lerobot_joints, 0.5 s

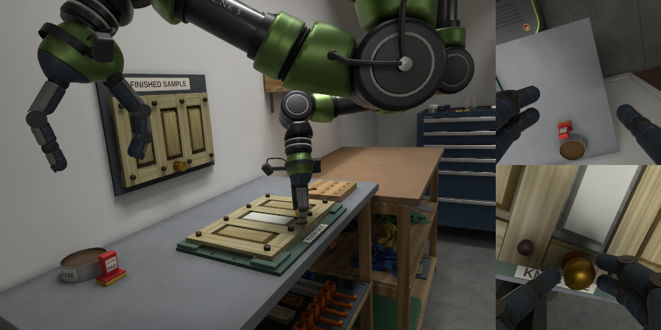R joints -37 -8 94 26 -83 96, 335 -11 50, 11 -21 -97, 46 -85 24, 34, tips 0 -26 146, 12 25 146, -12 25 147. L joints 28 -4 127 -25 -90 -147, 390 440 272, 0 0 -100, 36 93 0, 74, tips 0 46 146, 12 -45 147, -12 -45 146. Torso joints 836. Base. Camera 3 678 320, 56 -81 -19, -83 -55 -9
{"right_j1.pos": -36.9, "right_j2.pos": -7.7, "right_j3.pos": 94.3, "right_j4.pos": 26.0, "right_j5.pos": -83.3, "right_j6.pos": 96.3, "right_grip.pos": 27, "right_thumb_x.pos": 0.0, "right_thumb_y.pos": -26.2, "right_thumb_z.pos": 145.7, "right_index_x.pos": 11.5, "right_index_y.pos": 24.9, "right_index_z.pos": 146.2, "right_middle_x.pos": -11.5, "right_middle_y.pos": 24.6, "right_middle_z.pos": 146.7, "left_j1.pos": 28.2, "left_j2.pos": -3.9, "left_j3.pos": 126.7, "left_j4.pos": -25.0, "left_j5.pos": -90.1, "left_j6.pos": -146.6, "left_grip.pos": 59, "left_thumb_x.pos": 0.0, "left_thumb_y.pos": 46.2, "left_thumb_z.pos": 145.8, "left_index_x.pos": 11.5, "left_index_y.pos": -44.6, "left_index_z.pos": 146.8, "left_middle_x.pos": -11.5, "left_middle_y.pos": -45.0, "left_middle_z.pos": 146.4, "t1.pos": 836.3, "forward.pos": 0.0, "left.pos": 0.0, "turn_left.pos": 0.0}

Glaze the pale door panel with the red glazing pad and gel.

{"right_j1.pos": -37.8, "right_j2.pos": -5.2, "right_j3.pos": 91.9, "right_j4.pos": 12.0, "right_j5.pos": -110.6, "right_j6.pos": 27.2, "right_grip.pos": 27, "right_thumb_x.pos": 0.0, "right_thumb_y.pos": -26.1, "right_thumb_z.pos": 145.8, "right_index_x.pos": 11.5, "right_index_y.pos": 25.2, "right_index_z.pos": 146.2, "right_middle_x.pos": -11.5, "right_middle_y.pos": 24.3, "right_middle_z.pos": 146.6, "left_j1.pos": 28.2, "left_j2.pos": -3.9, "left_j3.pos": 126.7, "left_j4.pos": -25.0, "left_j5.pos": -90.1, "left_j6.pos": -146.6, "left_grip.pos": 59, "left_thumb_x.pos": 0.0, "left_thumb_y.pos": 46.0, "left_thumb_z.pos": 145.8, "left_index_x.pos": 11.5, "left_index_y.pos": -45.0, "left_index_z.pos": 146.8, "left_middle_x.pos": -11.5, "left_middle_y.pos": -45.0, "left_middle_z.pos": 147.2, "t1.pos": 836.3, "forward.pos": 0.0, "left.pos": 0.1, "turn_left.pos": 0.0}
